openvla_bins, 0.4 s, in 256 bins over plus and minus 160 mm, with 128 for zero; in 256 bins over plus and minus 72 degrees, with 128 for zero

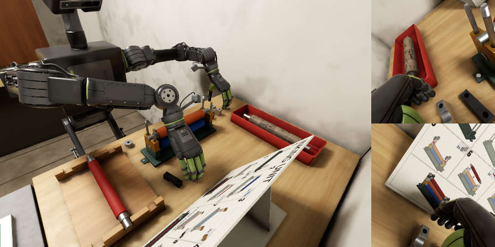R 12 129 568, -3 80 60, 60 49 -63, 74, tips 15 2 125, 21 91 126, 4 91 126, -13 92 122, -26 90 109. L 153 -103 883, -4 80 61, -71 -45 54, 74, tips 15 -2 124, 21 -91 125, 4 -91 125, -13 -92 122, -27 -92 108. Base. Camera 1321, 3 -80 -60

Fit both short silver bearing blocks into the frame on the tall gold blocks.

128 129 129 128 128 128 198 128 128 128 128 128 128 128 128 128 128 128 128 128 128 128 128 128 128 128 128 128 199 128 128 128 128 128 128 128 128 128 128 128 128 128 128 128 128 128 128
